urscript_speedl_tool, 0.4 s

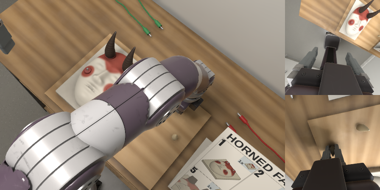R 166 830 272, -1 100 0, -66 0 -75, 17. L -281 492 300, 0 100 0, 91 0 -42, 94. Base. Camera 857, 6 94 35, 100 -6 0

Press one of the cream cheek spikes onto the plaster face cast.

speedl(in_tool([-0.103, 0.049, -0.153, 0.00, 0.00, 0.00]), a=5) # right
rq_move(255) # right
speedl(in_tool([0.000, 0.001, 0.000, 0.00, 0.00, 0.00]), a=5) # left
rq_move(0) # left
set_base([0.000, 0.000, 0.000])
